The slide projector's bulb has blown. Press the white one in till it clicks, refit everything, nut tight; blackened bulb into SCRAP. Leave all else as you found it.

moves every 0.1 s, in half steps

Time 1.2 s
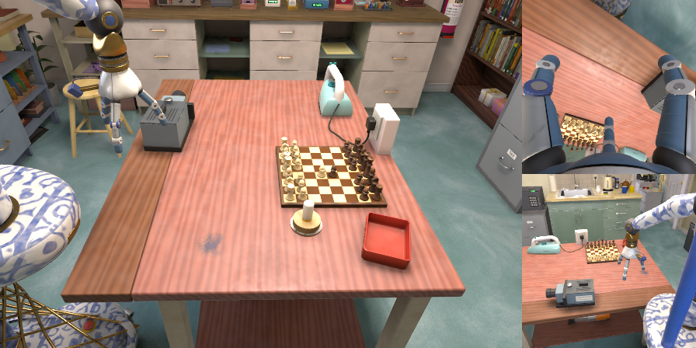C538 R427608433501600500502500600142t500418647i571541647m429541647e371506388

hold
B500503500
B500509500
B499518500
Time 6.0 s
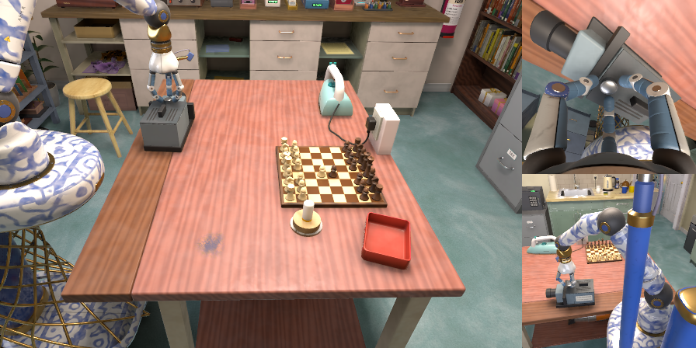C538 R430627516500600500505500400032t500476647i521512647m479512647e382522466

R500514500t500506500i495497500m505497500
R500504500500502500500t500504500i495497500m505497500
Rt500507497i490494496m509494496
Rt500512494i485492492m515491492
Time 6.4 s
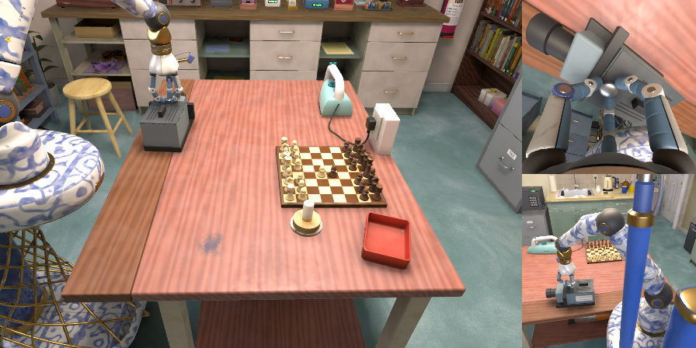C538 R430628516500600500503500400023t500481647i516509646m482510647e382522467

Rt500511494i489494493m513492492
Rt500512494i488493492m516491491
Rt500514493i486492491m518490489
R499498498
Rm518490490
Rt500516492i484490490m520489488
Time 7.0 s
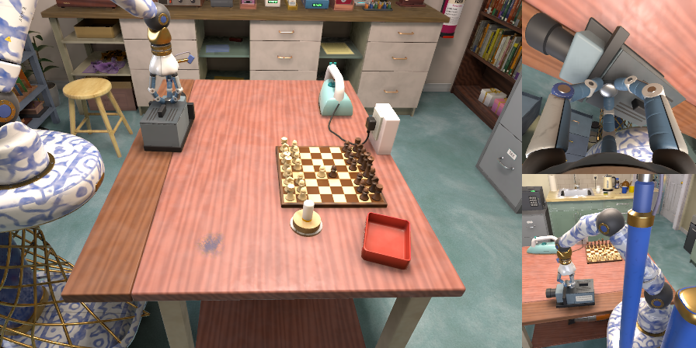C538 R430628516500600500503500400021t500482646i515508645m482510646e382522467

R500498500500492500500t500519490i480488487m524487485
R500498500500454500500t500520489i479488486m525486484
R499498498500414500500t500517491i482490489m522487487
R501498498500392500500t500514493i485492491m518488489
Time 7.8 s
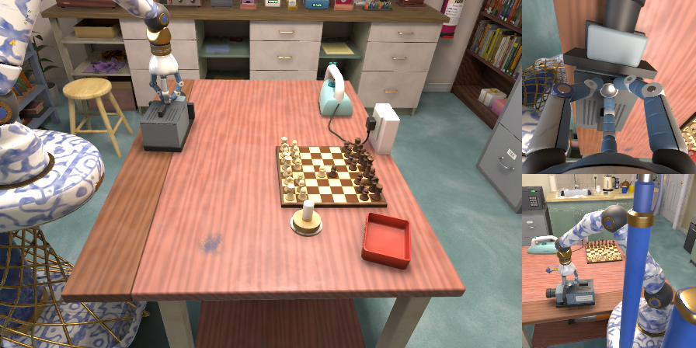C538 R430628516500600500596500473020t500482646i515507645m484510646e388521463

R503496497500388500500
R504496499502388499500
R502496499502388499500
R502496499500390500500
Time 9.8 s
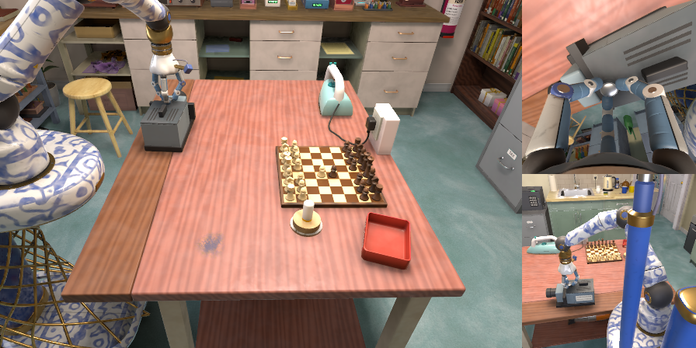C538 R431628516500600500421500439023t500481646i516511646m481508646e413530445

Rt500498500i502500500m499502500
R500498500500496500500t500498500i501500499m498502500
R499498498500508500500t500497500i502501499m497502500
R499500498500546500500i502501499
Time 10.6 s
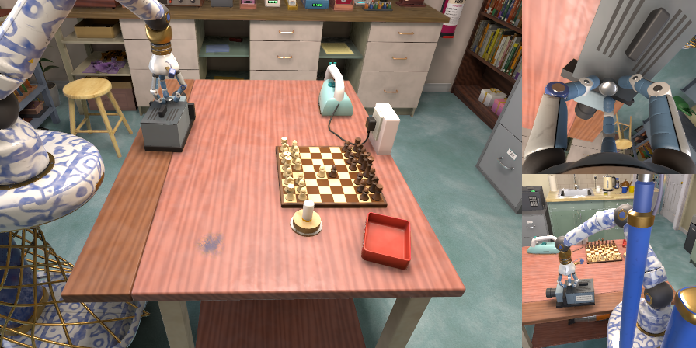C538 R430628516500600500401500514034t500475646i521513646m478512646e408527448

R500498500500610500500
R500498500498610501500t500499500
R500500500498610501500
R500500500500610500500
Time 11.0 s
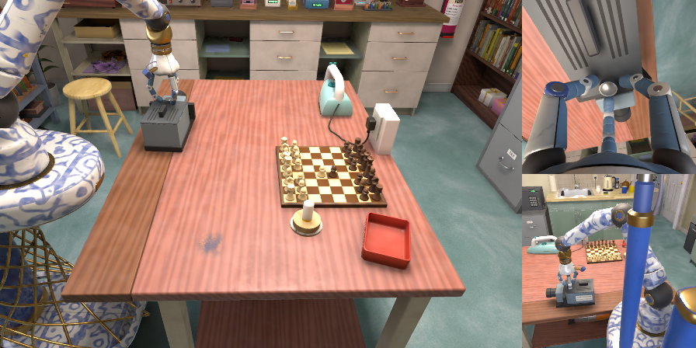C538 R430628516500600500443500582036t500474647i522513646m477513647e403524451

R500500500500610500500
R500500500498610501500
R500500500498610501500
R500498500498610501500
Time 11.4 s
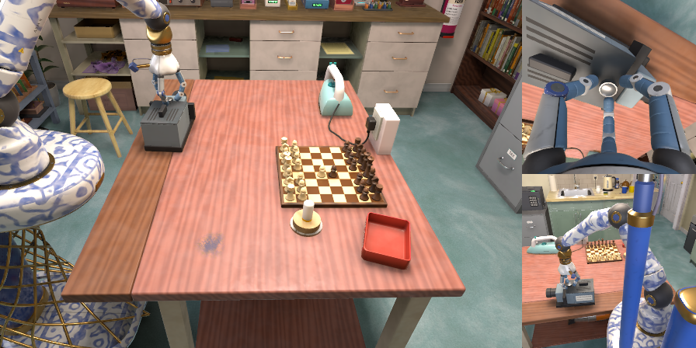C538 R430628516500600500521500598036t500474647i522513646m477513647e398523455

R499498498500610500500
R500500500500610500500
R500500500498610501500
R500500500498610501500
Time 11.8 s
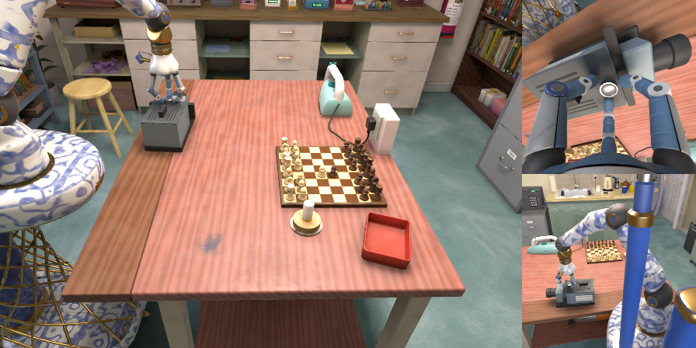C538 R430628516500600500586500551036t500474647i522513646m477513647e393522458

R500500500500610500500
R499500498499610498500
R500498500498610501500
R500498500498610501500
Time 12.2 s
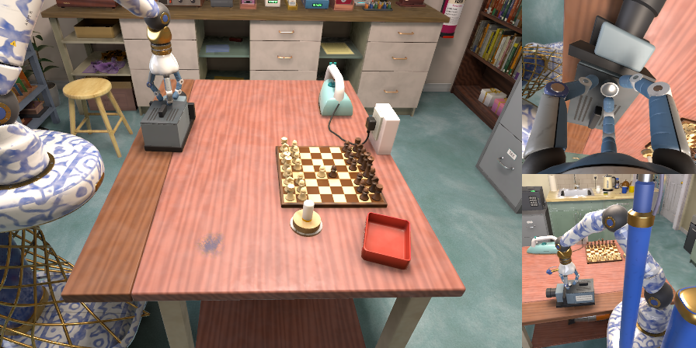C538 R430628516500600500596500472036t500474647i522513646m477513647e389521462

R500500500500610500500
R499500498499610498500
R500500500498610499500
R500500500498610501500
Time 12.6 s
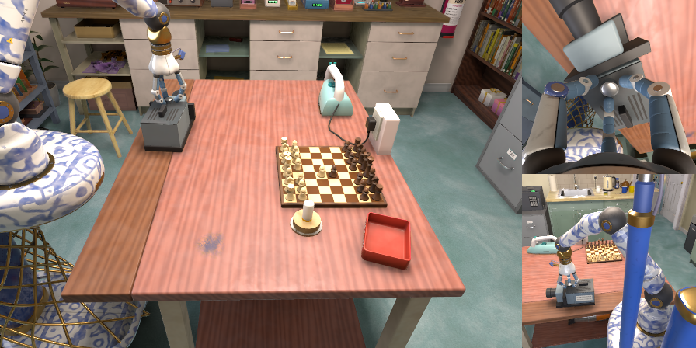C538 R430628516500600500545500411036t500474647i522513646m477513647e384522465

R500500500500604500500t500503500i499499501m503499500
R499500498500570500500t500505500i497498501m505498500
R500500500500530500500t500505500i496498500
R500500500500508500500t500505500i495497500m505497500
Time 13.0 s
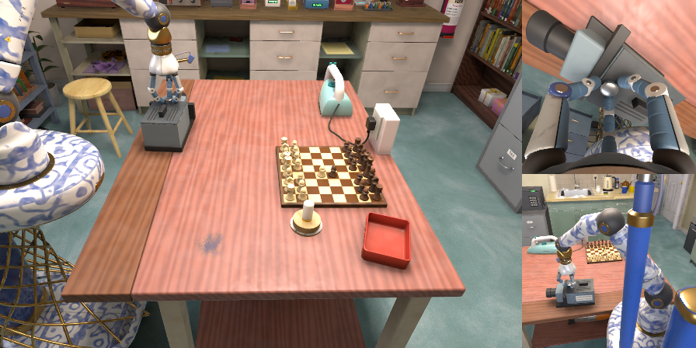C538 R430628516500600500504500400028t500478647i519511647m481511647e382522467

Rt500505500i495497500m505497500
Rt500505500i495497500m505497500
Rt500501500i498499499m502499499
R500500500500492500500t500508496i488493494m511493494
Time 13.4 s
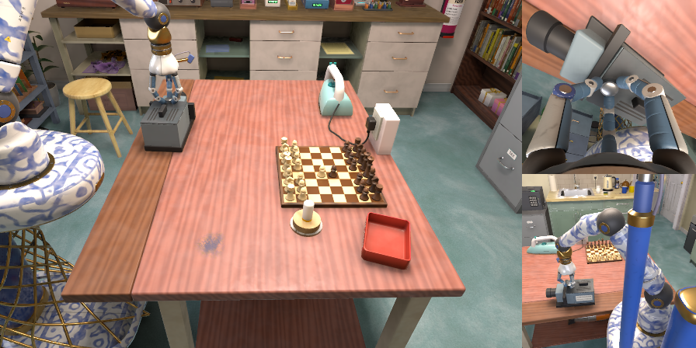C538 R430628516500600500504500400024t500481647i518511648m483510648e382522467

R500500500500454500500t500515492i480488488m520488488
R498500501500414500500t500518491i477486486m522487486
R500498500500392500500t500516492i479487487m520488487
R500498500502390499500t500515492i481487488m519489488
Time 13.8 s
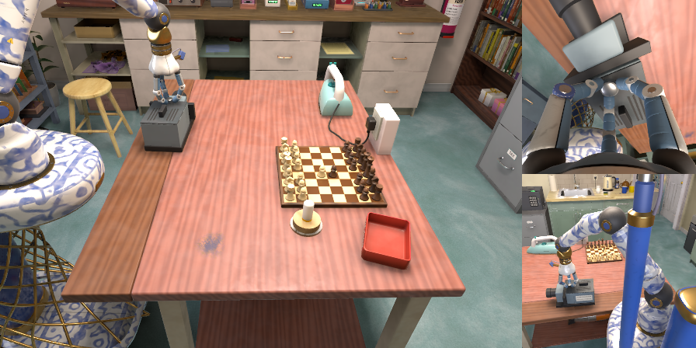C538 R430628516500600499563500422021t500482646i516511647m484509646e385522465

R500498500502390499500t500514493m518489489
R498498501502388499500i483487489
R498498501500388500500t500513493
R498498501500388500500
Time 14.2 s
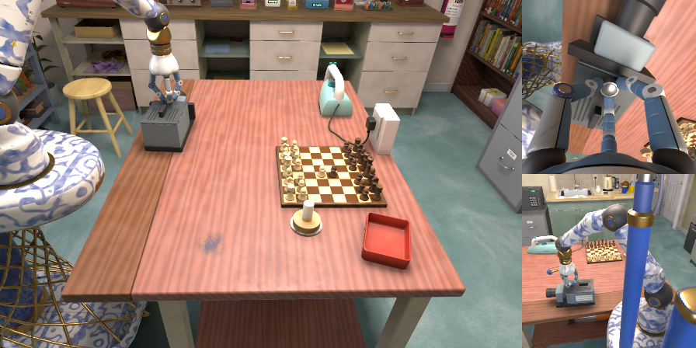C538 R430628516501600500600499493021t500482646i516511646m484509646e389521461

R498498501501388502500t500513494i483487490m518490490
R498498501501388502500
R498498501500390500500i484487490
R498496501502390499500
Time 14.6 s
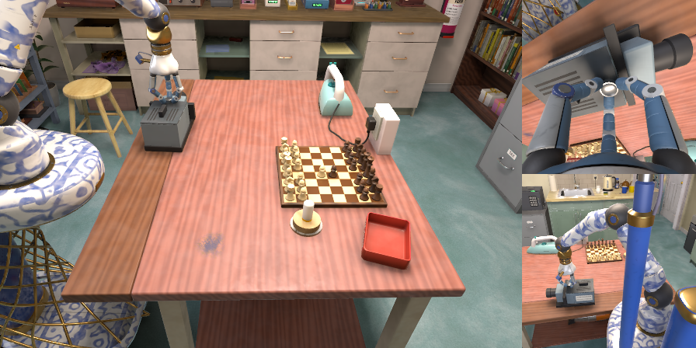C538 R431628516501600500573500568021t500482646i516510646m484509646e393522458

R498498501502388501500
R498498501501388502500
R498498501500390500500
R496498501500390500500
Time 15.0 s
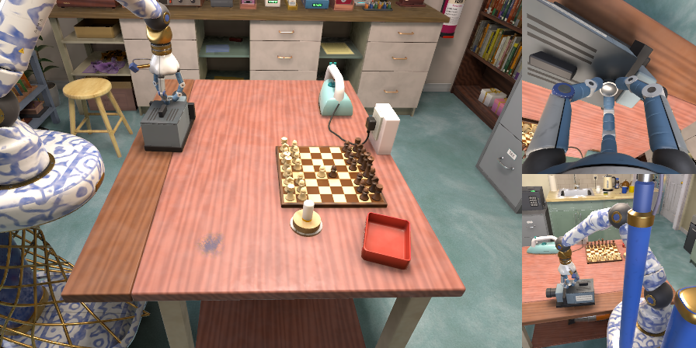C538 R431628516500600500499500600021t500482646i516510646m484509646e398523455

R496496501500388500500
R498496501501388502500
R498498499501388502500
R498496499502390499500
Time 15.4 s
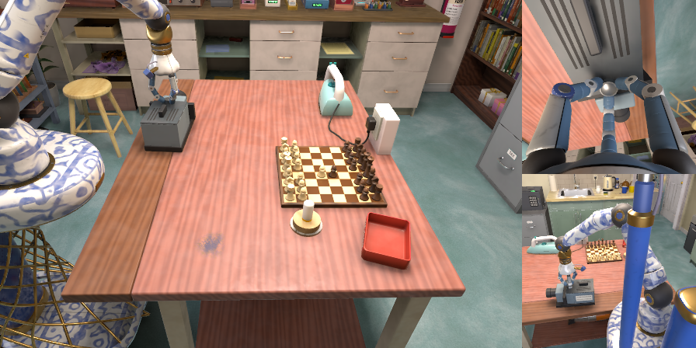C538 R430628516500600500426500567021t500481647i516510646m484509646e403525451

R498496499502390499500
R498496499500388500500
R498496499500388500500
R498496499501388502500t500511495i488491493m513493493
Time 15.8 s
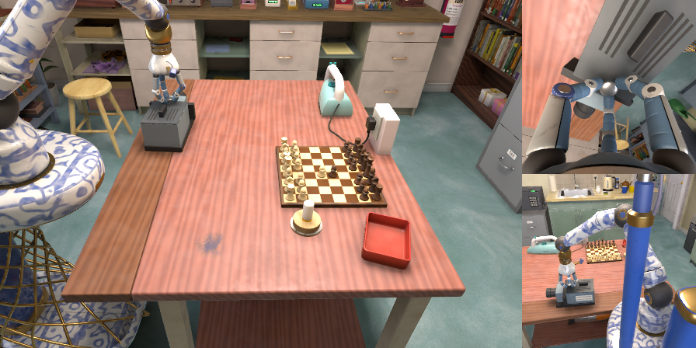C538 R430628516500600500401500490021t500481647i516509646m484509646e409527448

R499496498501390502500t500504498i496497498m504498498
R500496500502398499500t500499500i500501500m499500500
R500496500502434499500t500499500i501501500m499501500
Rt500498500i501500500m498501500
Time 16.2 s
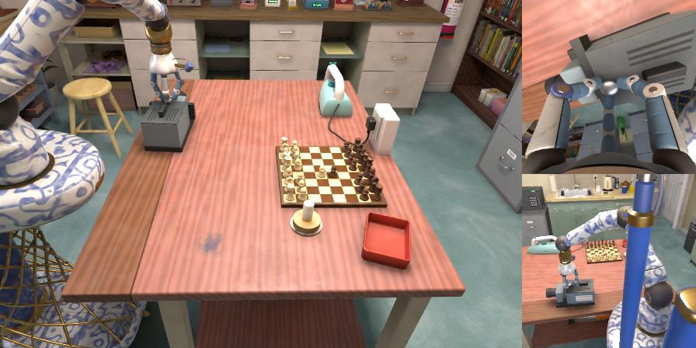C538 R430627516500600500424500436025t500479647i518511647m483510647e414530444

R500500500500496500500t500498500i502500500
R500500500500508500500t500495500i504502500m495503500
R499500498498546501500t500495500i505502499m495503500
R498500499498586501500
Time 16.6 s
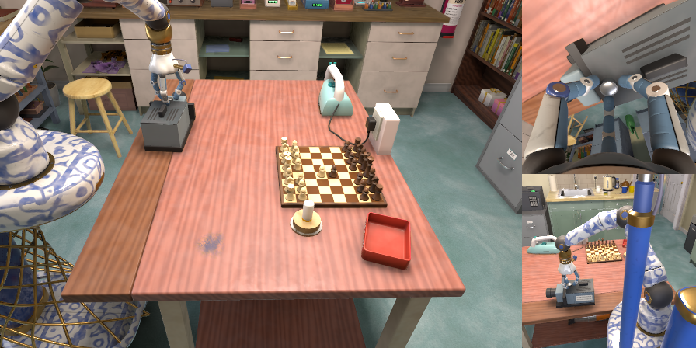C538 R430628516500600500411500454034t500474647i522513647m478512647e413530445

R498500501500606500500i502501500
R500500500500610500500m499501500
R502500499498612501500
R500498500498612501500
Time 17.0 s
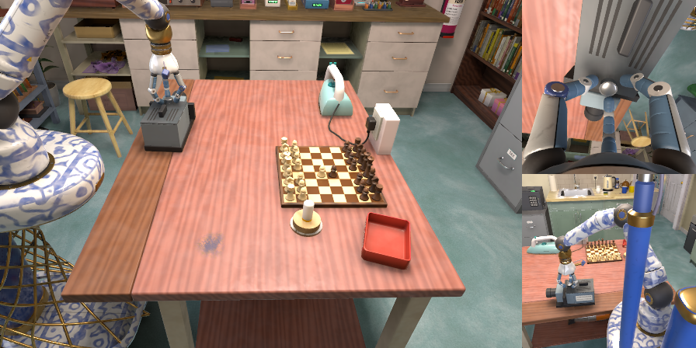C538 R430628516500600500406500534037t500473647i523513647m477513647e407526449

R500498500500610500500
R500500500500608500500
R500500500498610501500
R500500500498612501500
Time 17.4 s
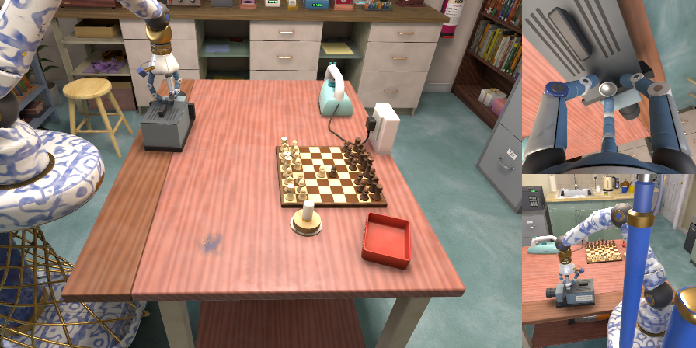C538 R430628516500600500461500592037t500473647i523513647m477513647e401524452

R500500500498610501500
R500500500498610501500
R500498500500610500500
R500498500499610498500
